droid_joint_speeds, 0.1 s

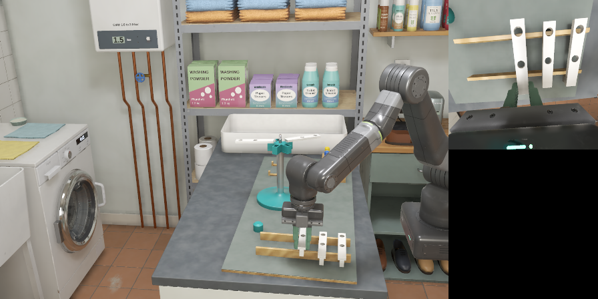R joints -43 46 69 0 65 137, 532 352 67, 0 0 -100, -100 6 0, 21. Torso joints 454. Base. Camera 544 1570 819, 15 -92 -36, -99 -14 -4

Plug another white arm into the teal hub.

[0.12, -0.33, -0.08, -0.01, 0.43, -1.19, 1.00, -0.001, 0.000, 0.000, 0.00]
